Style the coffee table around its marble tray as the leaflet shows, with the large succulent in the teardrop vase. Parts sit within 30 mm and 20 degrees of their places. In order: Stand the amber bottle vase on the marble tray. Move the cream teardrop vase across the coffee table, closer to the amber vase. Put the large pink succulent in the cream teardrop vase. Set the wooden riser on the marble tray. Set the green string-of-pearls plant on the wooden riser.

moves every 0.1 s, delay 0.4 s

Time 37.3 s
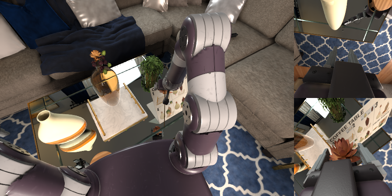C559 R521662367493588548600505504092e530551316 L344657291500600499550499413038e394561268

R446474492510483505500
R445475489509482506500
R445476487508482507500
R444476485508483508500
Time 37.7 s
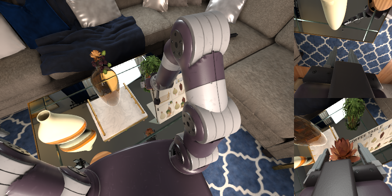C559 R501651366479578559596505528092e524546307 L344657291500600499550499413038e394561268

R445477483507483508500
R444477480506482508500
R445477478505483508500
R446477476505483509500
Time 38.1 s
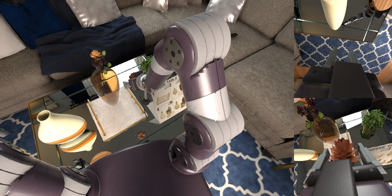C559 R479641361459568560586507550092e520543300 L344657291500600499550499413038e394561268

R447477475505483509500
R448477473505483509500
R449478472504483509500
R449478471503482510500
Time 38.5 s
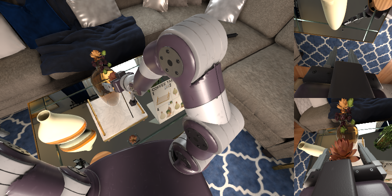C559 R457631353439558554571510569092e517542295 L344657291500600499550499413038e394561268

R450479470503482510500
R450478470503483510500
R450478470502483510500
R450479470502483510500
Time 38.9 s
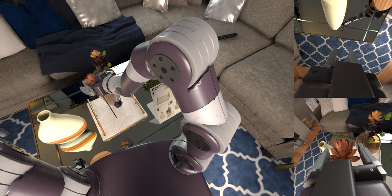C559 R436622342422547541552513585092e513542292 L344657291500600499550499413038e394561268

R449480471502482511500
R448481473502482511500
R447483478502483511500
R448485482502483511500
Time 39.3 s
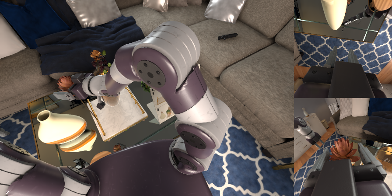C559 R415613330409535522529515595092e507544292 L344657291500600499550499413038e395561268

R449488488503482511500
R451491494504483511500
R454494503505485512500
R459496509506487512500
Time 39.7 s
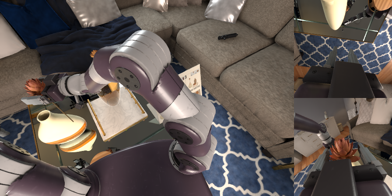C559 R393605320402521500503515599092e497549295 L344657291500600499550499413038e395561268

R469498511506491510500
R479499510505494507500
R491499506
R498500502501500502500
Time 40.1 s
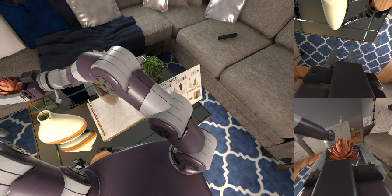C559 R373602319403507477478508597092e483563302 L344657291500600499550499413038e395561268

hold
R501501500
hold
hold
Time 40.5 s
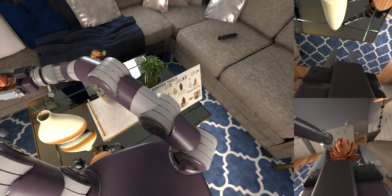C559 R365601322405501470470501595092e476576308 L344657291500600499550499413038e395561268

hold
R502500499
hold
hold
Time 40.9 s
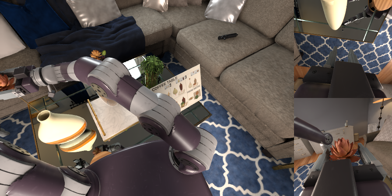C559 R365601322404500470470500596092e475576308 L344657291500600499550499413038e395561268

R500508499
R498517498
R498526498
R500529499
R502535499
R503540498
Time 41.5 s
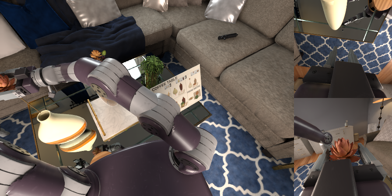C559 R365603322404500471471500596092e475577308 L344657291500600499550499413038e395561268

R503545498
R503548498
R503548498
R504547498
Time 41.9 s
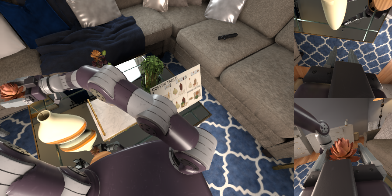C559 R364616322404500470470500596092e472584309 L344657291500600499550499413038e395561268

R504545498
R503542498
R502533499
R502522499
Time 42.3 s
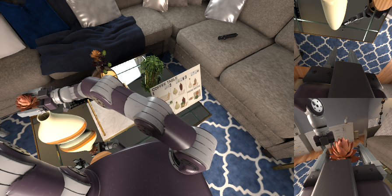C559 R365635321405500470470500595092e469596311 L344657291500600499550499413038e395561268

R502514500
R501511499
R501507500
hold
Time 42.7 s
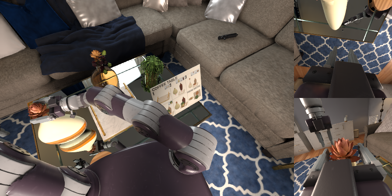C559 R365650321405500470470500595092e468609312 L344657291500600499550499413038e395561268

hold
hold
hold
R500500499
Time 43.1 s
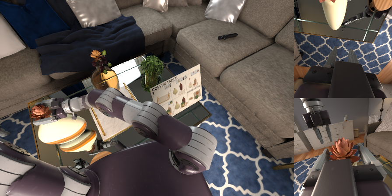C559 R366655321405500470470500595092e468614312 L344657291500600499550499413038e395561268

hold
hold
R501500499
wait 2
L505508495501503503522
L508516490502507505500
L508524486503510508500
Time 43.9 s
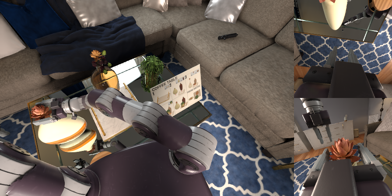C559 R366655321404500470470500596092e468614312 L344657291500600499550499413038e395561268

L506531483504512511500
L505539477504513514500
L504542473503512515500
R501503500 L499536475501510514500
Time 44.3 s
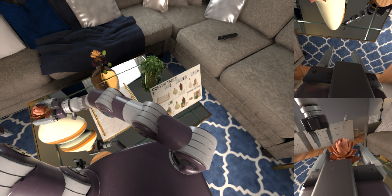C559 R365655321405500470470500595092e468614312 L346661289496600501544503410060e396560267

R501506500 L494526480500507512500
R501508500 L492522483500506511500
R501509499 L491523480501505512500
R501512499 L490527476500504512500
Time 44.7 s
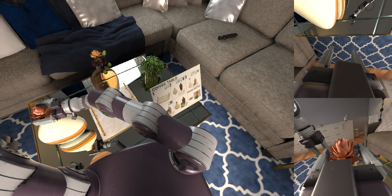C559 R365655321405500470470500595092e468614312 L347675281480598507529513405060e395563263

R500513499501500500503 L491530474500504512500
R500515499 L499536481506505508500
R501514500500500500500 L508540492513506502500
R506510502 L513537500517506498500
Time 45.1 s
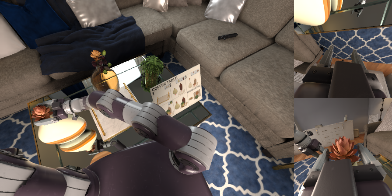C559 R365657321405500470470500595090e467616312 L343687272463592511516518403060e392571259

R512507503 L514532503519505497500
R517504505 L512526503520503497500
R520501506 L510522502521502497500
R521497506 L509517501521503498500
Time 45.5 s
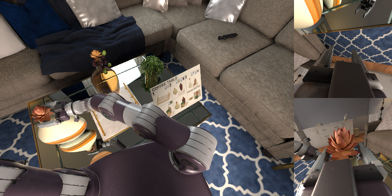C559 R366663321405500470470500595094e468621312 L344702266458587524507530405060e386584251

R521491506 L508512500520503498500
R520477506 L509508499520504497500
R520464505 L510507497519505497500e511525473
R523461499502499500500 L511507492519506497500
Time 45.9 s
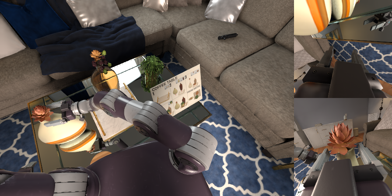C559 R373664323404500470470500596094e470619314 L348712267463578550504555417060e378599240

R528468491503499499500 L513506486519507496500
R532482479502499498500 L517508478517509495500
R534499470500499498500 L521512471515511495500
R530503474499499498500 L526515467511512494500
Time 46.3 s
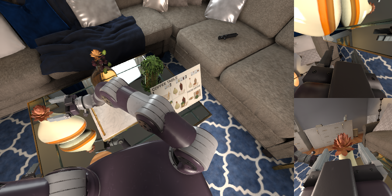C559 R381652325404500471471500596094e473604317 L352714267470562572501576435060e378610228

R523500485e504479498 L528516466508513494500
R513499494500499499500e502485502 L522515471504511495500
Re500491501 L514513479501508497500
L507509489
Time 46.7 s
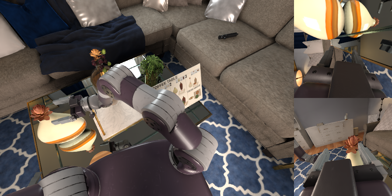C559 R393646318404503471471499596094e478588315 L358717259482547587500588453060e382625214

hold
L500501499
R501501500
hold
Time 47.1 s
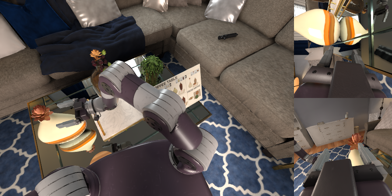C559 R399646315405505470470500595094e478585315 L367723247499540592500592460060e387637205

hold
R501501500 L499501501
hold
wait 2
B501498502
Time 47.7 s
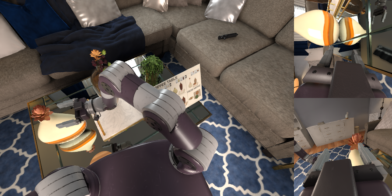C559 R399646314405505470470500595094e478585315 L368724246500541591500591459060e387638205

B502491508
R501501501 B505481516
B508470525
L502499501 B511460534
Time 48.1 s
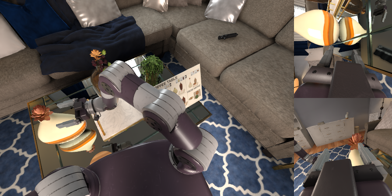C559 R399646314405505470470500595094e478585315 L368724246500541591500591459060e387638205

B514452541
B516445547
B518440551
B519436555
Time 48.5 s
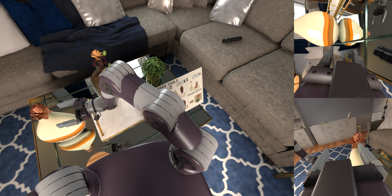C558 R400647315405505470470500595094e479585316 L368724246500540591500591460060e388638205

B521433558
B521433558
B520434557
B519436555
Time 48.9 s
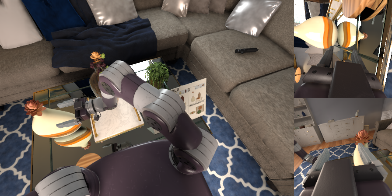C558 R399646315405505470470500595094e477585314 L368724246500540591500591460060e383638206

B518440552
B516446547
B514454540
B511462533
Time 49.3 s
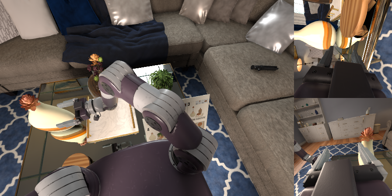C559 R399646314405505470470500595094e476585314 L367724246499541591500591459060e383638205

B508471525
B505481516
B502491507
hold
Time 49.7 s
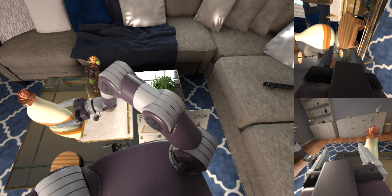C559 R398646314405505470470500595094e476585314 L367724246499541591500591459060e384638205

hold
hold
hold
L502506506
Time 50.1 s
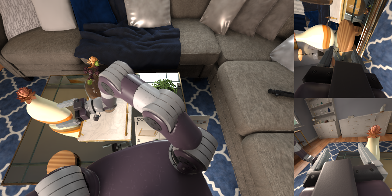C559 R398646314405505470470500595094e477585315 L367724246499541591500591459060e386638204

L503514513
L505520519500501500500
L505521521
L505520521
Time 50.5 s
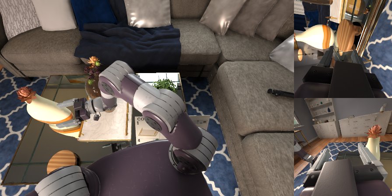C559 R399646315405505470470500595094e478585315 L368724246499541591500591459060e387638205

L504517519
L503511516
L502506513
L501503512
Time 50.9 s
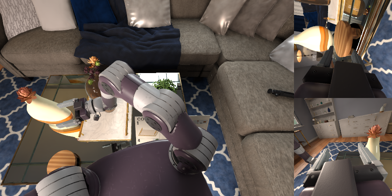C559 R399647315405505470470500595094e478585315 L369731253501540591500591460060e387644210

L501502512500501500500
L500501511
L500501510500500500500
hold
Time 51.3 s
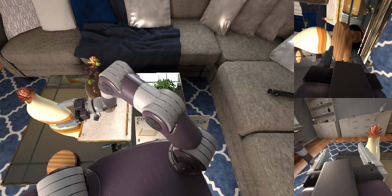C559 R399647315405505470470500595094e478585315 L370735261500541591500591459060e386648214

hold
hold
L500501500500500500460
L500501500500500500460
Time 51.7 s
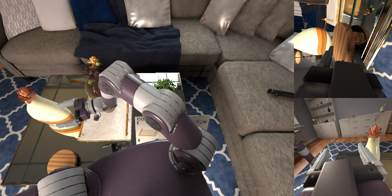C559 R399647315405505470470500595094e478585315 L370736265501541591500591459060e385648218

L500501500500500500460
L500501500500500500490
L500502499499500500490
L500502499499500500490
hold
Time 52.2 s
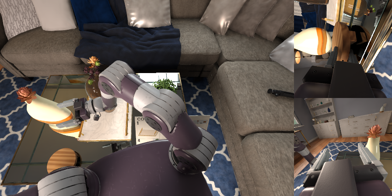C559 R399647315405505470470500595094e478585315 L370735266501541591500591459031e385647218

hold
hold
hold
L500496500
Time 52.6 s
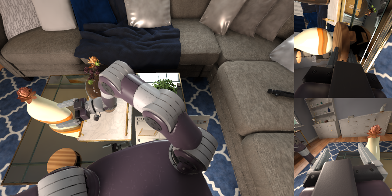C559 R399647314405505470470500595094e478585315 L370735266501539592500592461030e385648218

L500489500
L500480501
L500474502499500500490
L500468503499500500490
L500465504499501501490
L502463506501502501490
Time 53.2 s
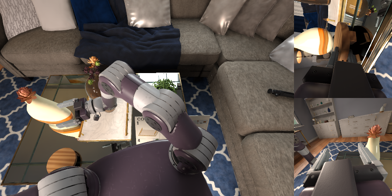C559 R399647315405505470470500595094e478585315 L370734266501539592500592461029e384645218

L506463511504504500490
L516465522507507500490
L527469532510510501500
L536476537511510501500
